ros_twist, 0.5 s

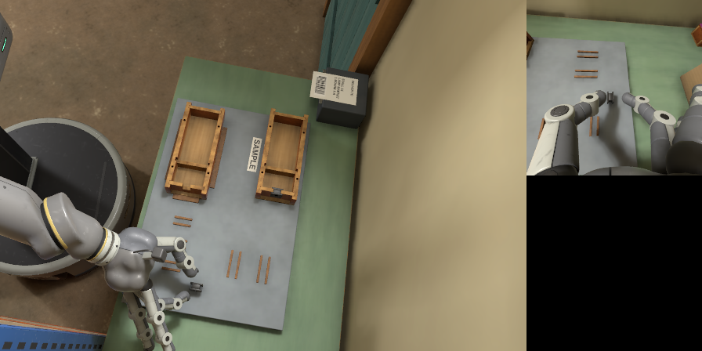R 595 -393 92, 68 -19 -70, -21 -98 6, 26, tips 0 -26 176, 30 125 157, 0 24 178, -30 125 157. Base. Camera 672 -510 969, 8 37 -93, 100 2 9

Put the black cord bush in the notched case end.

twist: {linear: {x: 0.005, y: 0.000, z: -0.035}, angular: {x: 0.00, y: 0.00, z: 0.00}}
gripper: {position: 0.027}
thumb: {thumb_x: 0.000, thumb_y: 0.000, thumb_z: 0.000}
index: {index_x: 0.000, index_y: 0.000, index_z: 0.000}
middle: {middle_x: 0.000, middle_y: 0.000, middle_z: 0.000}
ring: {ring_x: 0.000, ring_y: 0.000, ring_z: 0.000}
cmd_vel: {linear: {x: 0.000, y: 0.000}, angular: {z: 0.000}}
